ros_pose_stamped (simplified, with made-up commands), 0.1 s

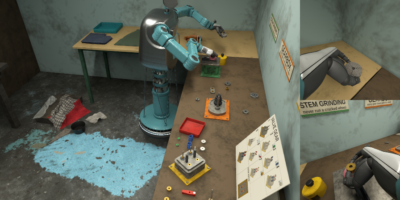R 459 4 154, 50 58 -64, 75 -66 0, 14, tips 15 27 107, 18 66 111, 7 45 62. L 521 356 197, 67 -22 -71, -32 -95 -1, 35, tips 16 -12 125, 15 -79 125, 7 -45 63. Base. Camera 458 -1973 1086, -23 78 -58, 97 24 -5
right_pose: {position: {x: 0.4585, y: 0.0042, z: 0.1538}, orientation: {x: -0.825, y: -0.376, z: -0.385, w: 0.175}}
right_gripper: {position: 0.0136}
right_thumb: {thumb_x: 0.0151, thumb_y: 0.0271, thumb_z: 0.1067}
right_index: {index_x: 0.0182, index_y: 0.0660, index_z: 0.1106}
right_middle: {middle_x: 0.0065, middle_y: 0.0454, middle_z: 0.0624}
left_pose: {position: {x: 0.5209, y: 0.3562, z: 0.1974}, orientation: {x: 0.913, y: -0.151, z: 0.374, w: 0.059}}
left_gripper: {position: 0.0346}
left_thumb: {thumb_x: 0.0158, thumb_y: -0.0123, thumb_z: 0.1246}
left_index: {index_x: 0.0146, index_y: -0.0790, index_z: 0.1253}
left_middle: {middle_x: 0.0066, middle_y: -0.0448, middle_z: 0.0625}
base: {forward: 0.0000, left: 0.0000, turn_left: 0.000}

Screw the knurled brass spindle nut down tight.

right_pose: {position: {x: 0.4573, y: 0.0036, z: 0.1658}, orientation: {x: -0.827, y: -0.371, z: -0.386, w: 0.174}}
right_gripper: {position: 0.0164}
right_thumb: {thumb_x: 0.0147, thumb_y: 0.0242, thumb_z: 0.1062}
right_index: {index_x: 0.0182, index_y: 0.0661, index_z: 0.1094}
right_middle: {middle_x: 0.0065, middle_y: 0.0454, middle_z: 0.0614}
left_pose: {position: {x: 0.5210, y: 0.3556, z: 0.1980}, orientation: {x: 0.913, y: -0.151, z: 0.374, w: 0.059}}
left_gripper: {position: 0.0197}
left_thumb: {thumb_x: 0.0172, thumb_y: -0.0323, thumb_z: 0.1216}
left_index: {index_x: 0.0173, index_y: -0.0601, index_z: 0.1223}
left_middle: {middle_x: 0.0066, middle_y: -0.0449, middle_z: 0.0625}
base: {forward: 0.0001, left: 0.0000, turn_left: 0.000}
